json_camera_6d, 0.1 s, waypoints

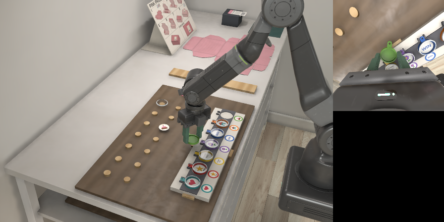R 93 93 1308, -2 83 56, 83 -29 47, 48. Base. Camera 886, 2 -83 -56
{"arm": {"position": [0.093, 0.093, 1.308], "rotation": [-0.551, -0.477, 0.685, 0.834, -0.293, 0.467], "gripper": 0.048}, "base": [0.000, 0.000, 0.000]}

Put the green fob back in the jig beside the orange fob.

{"arm": {"position": [0.141, 0.060, 1.359], "rotation": [-0.720, -0.404, 0.564, 0.694, -0.400, 0.599], "gripper": 0.044}, "base": [0.000, 0.000, 0.000]}
